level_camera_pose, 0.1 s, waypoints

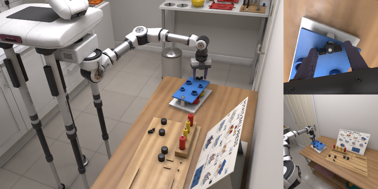R 296 871 1368, 0 100 0, 100 0 0, 53. Base. Camera 967, -3 58 81, 100 6 0
R574718592500600500600500500053 B500500500

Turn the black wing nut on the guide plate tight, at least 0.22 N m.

R574718592500600500600500499030
